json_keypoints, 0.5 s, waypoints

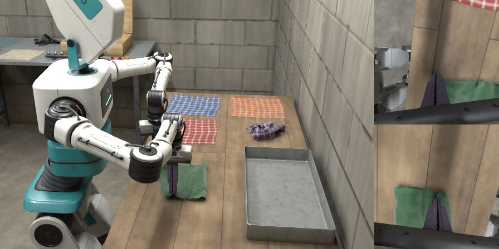R 372 -102 26, 0 0 -100, -100 10 0, 2. L 302 115 26, 0 0 -100, 98 21 0, 2. Base. Camera 432 -1441 876, -1 91 -41, 100 1 0
{"right": {"points": [371.4, -102.9, 146.0, 382.8, -103.5, 26.0, 360.7, -101.4, 26.0]}, "left": {"points": [302.4, 114.6, 145.6, 313.2, 117.0, 25.6, 291.2, 112.4, 25.7]}, "base": [0.0, 0.0, 0.000]}

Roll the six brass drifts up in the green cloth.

{"right": {"points": [356.4, -105.5, 181.8, 366.5, -106.2, 61.8, 346.6, -104.3, 61.8]}, "left": {"points": [322.4, 114.5, 183.2, 334.4, 115.4, 63.2, 310.1, 113.8, 63.2]}, "base": [-0.1, 0.0, 0.000]}
